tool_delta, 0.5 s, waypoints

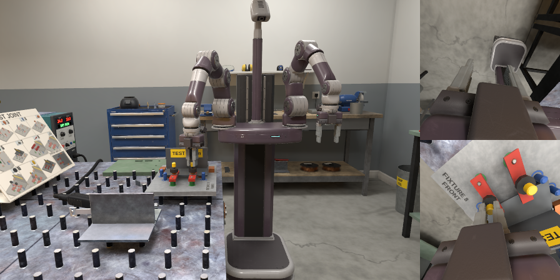R -80 330 1165, 0 100 0, -93 0 37, 16. L 512 250 1225, 0 100 1, -100 0 6, 65. Base. Camera 481, 0 19 98, 100 2 0

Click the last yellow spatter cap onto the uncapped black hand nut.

R499500503500500500492 L500500500 B500500500
